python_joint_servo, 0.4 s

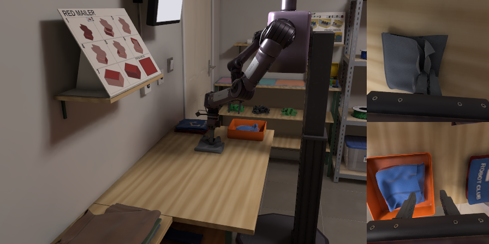R joints 64 62 -104 118 -58 -31 48, 334 -236 927, 9 0 -100, 100 1 9, 49. L joints 29 -8 -51 45 -43 -79 92, 421 -26 810, -1 26 -96, 4 -96 -26, 3. Torso joints 906. Base. Camera 2 1700 1512, 30 -90 -32, -95 -31 -2
right.servo_j([1.112, 1.082, -1.808, 2.058, -1.005, -0.549, 0.838])
right.gripper.move(0.049)
left.servo_j([0.505, -0.146, -0.896, 0.792, -0.750, -1.381, 1.605])
left.gripper.move(0.003)
torso.move(0.906)
base.move(0.000, 0.000, 0.000)

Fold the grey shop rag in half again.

left.servo_j([0.489, -0.134, -0.869, 0.829, -0.759, -1.330, 1.595])
left.gripper.move(0.024)
